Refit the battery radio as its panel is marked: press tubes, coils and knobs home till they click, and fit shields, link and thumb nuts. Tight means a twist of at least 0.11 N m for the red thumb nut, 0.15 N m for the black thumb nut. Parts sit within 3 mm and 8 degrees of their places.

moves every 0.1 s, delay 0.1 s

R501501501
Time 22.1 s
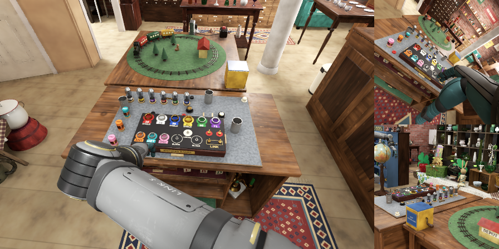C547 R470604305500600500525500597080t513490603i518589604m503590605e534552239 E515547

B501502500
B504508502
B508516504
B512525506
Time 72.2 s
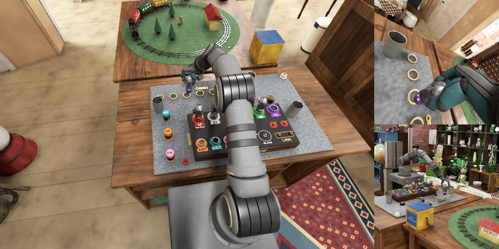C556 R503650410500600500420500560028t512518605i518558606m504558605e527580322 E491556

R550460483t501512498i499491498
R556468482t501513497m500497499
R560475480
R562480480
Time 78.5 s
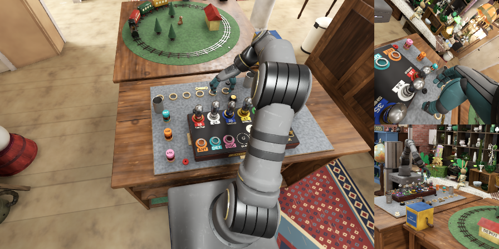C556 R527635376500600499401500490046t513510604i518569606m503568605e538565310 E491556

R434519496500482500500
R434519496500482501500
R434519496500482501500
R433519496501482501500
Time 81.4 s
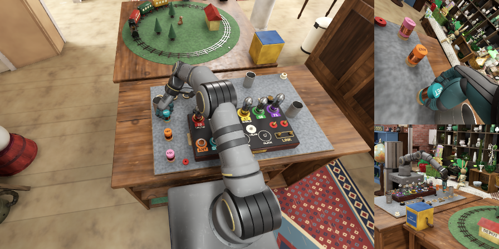C556 R474669373500600500422500438028t513516605i518557605m503556606e516590325 E491556

R502493500t500511498i499492499m500500499
R503480498t500512498
R509465494m500498499
R518455488i500492497m500497499
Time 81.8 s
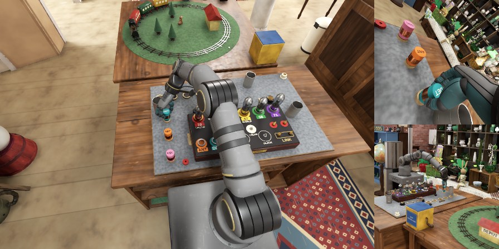C556 R475664372500600500422500438026t512518604i518556606m503557605e517586323 E491556

R529456481t502509498
R539462474t502510498
R547473469t502512498i499491498
R551483466499500500500t502514497m500497499
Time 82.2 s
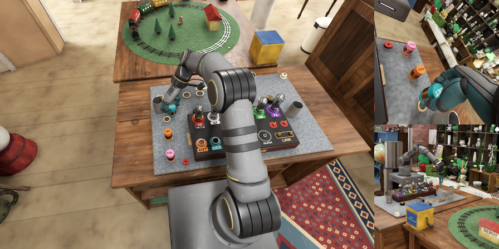C556 R486650365500600501422501438025t512518604i518555605m503557605e524571316 E491556

R553491464
R554496463t502513497i500490497
R555499463
R555501463
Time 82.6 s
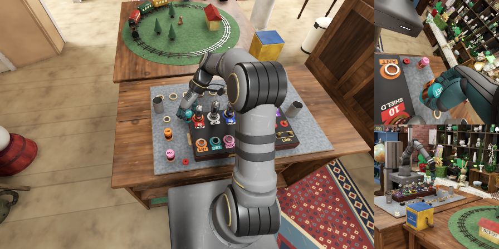C556 R503648353500600501422500438025t513518604i518555606m503557605e531561306 E491556

R555501464
R554501464
R549504468
R539511474
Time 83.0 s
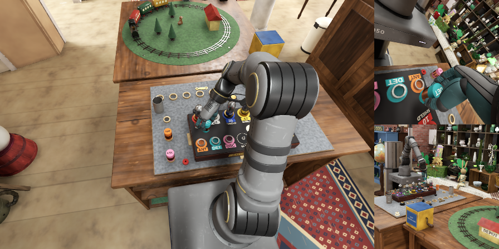C556 R520648342500600501422500438025t513518604i518555606m503557605e535556298 E491556

R526513482
R514510491
hold
hold
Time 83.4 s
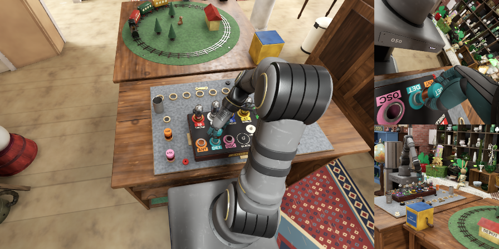C556 R527651337500600500422500438025t513518604i518555606m503557605e537555297 E491556

R501502500
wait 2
R500504500
R499507500500500499500
R499511500
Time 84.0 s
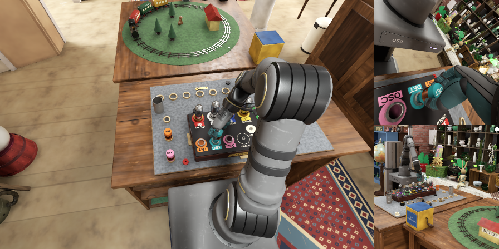C556 R527652337500600500422500438025t513518604i518555606m503557605e537555297 E491556

R499513500
R500514500e497503505
R500513500
R500509500
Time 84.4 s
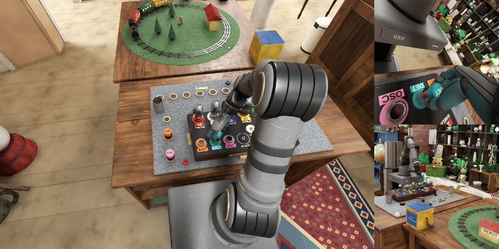C556 R527656337501600500422501438025t513518604i518555606m503557605e537557299 E491556

hold
R501503500
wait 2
Rt501506499i499495499m500499500
R500501501t501500500i500500501m500500501
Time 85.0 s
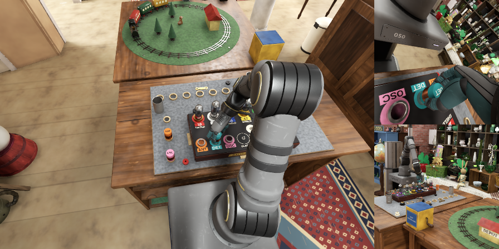C556 R527656337501600500422501438025t513518604i518555605m503557605e537557300 E491556

Rt500499500i500501500m500501500
R500500501t500498500i500501500m500502500
R501500500t500498500i500502499m500502499
R501496500t500497500i500503500m500503500
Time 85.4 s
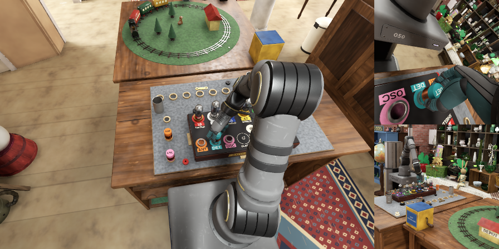C556 R527656337501600500422501438030t513516604i518558606m503559605e536557300 E491556

R500481500t500493500i500511499m500509500
R496466501t500494500i500510500m500509500
R480464505t500496500
R461475509t500499500
